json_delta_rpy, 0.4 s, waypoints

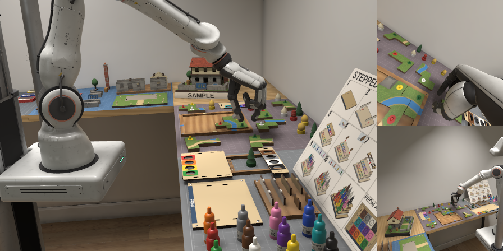R 591 231 66, 0 1 -100, 100 8 0, 9, tips 22 44 176, 22 87 178, 9 61 106, -14 57 94, -30 55 85. Base. Camera 548 -1100 464, -11 95 -30, 99 10 -5

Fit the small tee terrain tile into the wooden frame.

{"arm": {"position": {"x": 20.6, "y": -60.7, "z": -22.8}, "rotation": {"roll": -0.5, "pitch": -0.2, "yaw": -2.7}, "grip": 0.02, "thumb": {"thumb_x": 0.1, "thumb_y": 5.2, "thumb_z": -1.5}, "index": {"index_x": 0.6, "index_y": -6.9, "index_z": -1.5}, "middle": {"middle_x": -0.1, "middle_y": 0.0, "middle_z": -3.1}, "ring": {"ring_x": 0.0, "ring_y": 0.9, "ring_z": -2.4}, "little": {"little_x": -0.2, "little_y": 1.0, "little_z": -2.4}}}
